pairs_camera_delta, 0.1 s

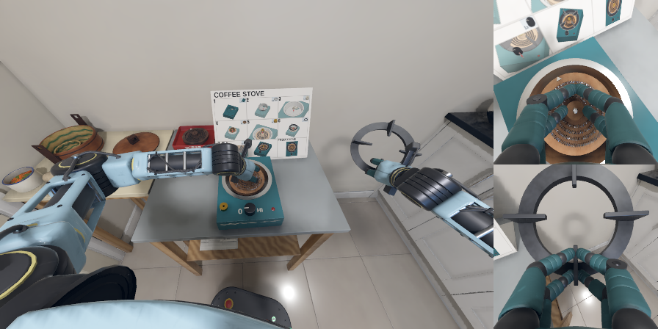R 438 11 542, 32 -18 93, 92 29 -26, 0, tips 19 -7 131, 19 7 130, -19 8 130, -19 -7 130. L 6 28 605, 26 17 95, 89 33 -30, 0, tips 19 5 129, 19 -5 130, -19 -18 130, -19 17 130. Base. Head 14 48. Camera 560, 0 -67 -74

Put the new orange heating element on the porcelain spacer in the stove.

R: position x=+0 y=-1 z=-1 rotation rx=+0.4 ry=+0.1 rz=-0.1 grip=+1 thumb thumb_x=+0 thumb_y=+31 thumb_z=-21 index index_x=+0 index_y=-43 index_z=-43 middle middle_x=+0 middle_y=-43 middle_z=-41 ring ring_x=+0 ring_y=+43 ring_z=-40 | L: position x=+0 y=+1 z=+0 rotation rx=-0.5 ry=+0.0 rz=+0.0 thumb thumb_x=+0 thumb_y=-7 thumb_z=-5 index index_x=+0 index_y=+14 index_z=-10 middle middle_x=+0 middle_y=+20 middle_z=-9 ring ring_x=+0 ring_y=-19 ring_z=-9 | base forward=+0 left=+0 turn_left=+0.0
